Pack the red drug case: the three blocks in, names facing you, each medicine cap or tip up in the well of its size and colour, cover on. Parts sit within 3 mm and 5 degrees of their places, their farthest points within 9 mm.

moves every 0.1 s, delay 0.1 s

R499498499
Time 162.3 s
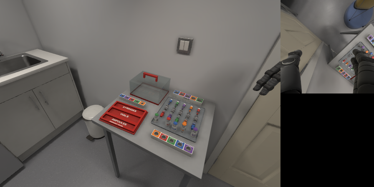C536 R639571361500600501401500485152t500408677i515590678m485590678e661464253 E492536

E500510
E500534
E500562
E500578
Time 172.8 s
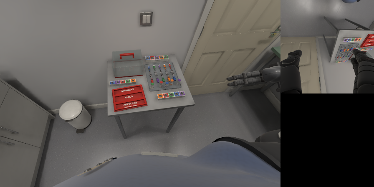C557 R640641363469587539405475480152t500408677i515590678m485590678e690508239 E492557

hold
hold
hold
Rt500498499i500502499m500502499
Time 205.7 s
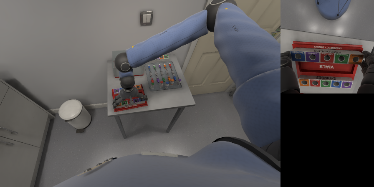C558 R481696359499600505402500478152t500389664i515610664m485610665e576567384 E492557

R499504499
R499502499
hold
hold
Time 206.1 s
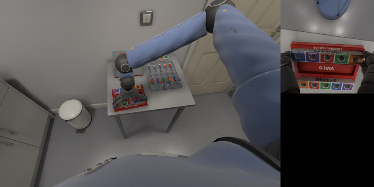C558 R481698359499600505402500478152t500389664i515610664m485610665e575568384 E492557

R499499499t500508505i500493504m500493504
R499500499t500503501i500498501m500498501
Rt500499499i500501499m500501499
Rt500498498i500503498m500502498
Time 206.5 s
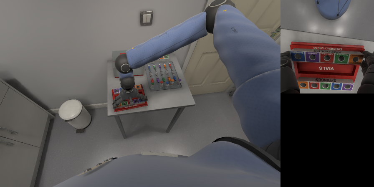C558 R481698359499600505402500478152t500388663i515611664m485611664e576568384 E492557

Rt500497497i500504498m500504498
R499498499t500495496i500505497m500505497
R499494499t500495495i500505497m500506496
R501489501i500504498m500504498e501490500
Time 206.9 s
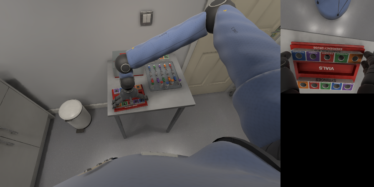C558 R481698359499600505402500478152t500385660i515615662m485615662e576568384 E492557

R509481509t500498498
R519475521
R532478535
R540482546
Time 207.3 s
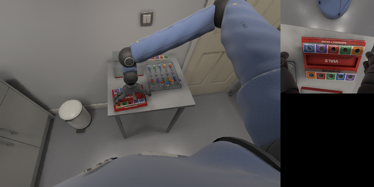C558 R487690365499600505402500478152t500381656i515619660m485619660e582562383 E492557

R544485551500501500500e549482487
R543485552501502500500e544479487
R541484552502502500500
R540482551503502500500
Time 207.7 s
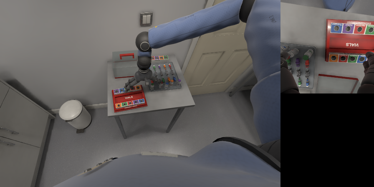C558 R505685387499600505402500480152t500381656i515619660m485619660e601554378 E492557

R539479552503503500500
R538480554503504499500e527486488
R536481555503503499500e518486491
R534481556503503500500e515488492
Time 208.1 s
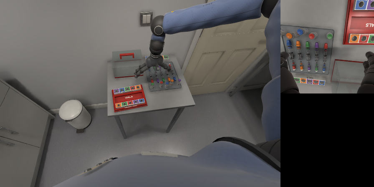C558 R522677411499600509401500484152t500381656i515619660m485619660e615547373 E492557

R531483558502503500500e510492495
R529485561503503500500e502496499
R522493563503503500500e490501505
R515501565503503500500e480506510
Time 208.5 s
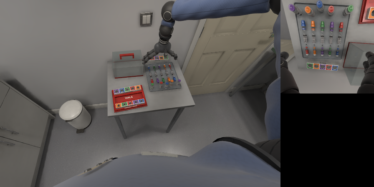C558 R535671437499599511401500488152t500381656i515619660m485619660e619543371 E492557

R506509566504503500500e468512515
R499519563504503500500
R495533551
R494539538
